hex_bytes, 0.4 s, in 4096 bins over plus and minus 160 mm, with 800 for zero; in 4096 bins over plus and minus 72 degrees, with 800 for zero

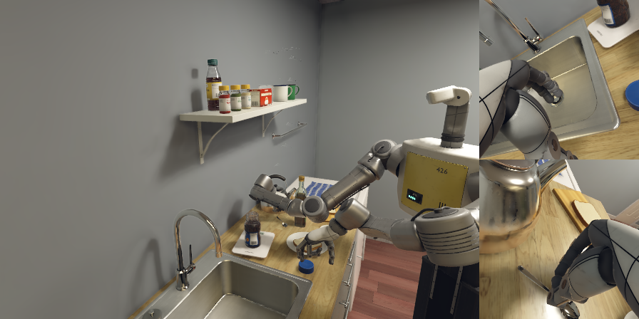R 201 723 1426, 1 100 0, 90 -1 43, 0, tips 19 44 122, 19 60 123, 7 48 70, -11 45 63. L 260 633 864, 0 100 0, 97 0 -23, 85, tips 10 0 134, 26 -102 135, 7 -101 135, -11 -43 71. Camera 1697, -1 27 96, 100 4 0

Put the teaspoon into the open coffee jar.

7E384D9D88028048E2E557F67908067F984E8038017EC8518007F08438048017FF8008008002E1800800800800800800800800800800800800
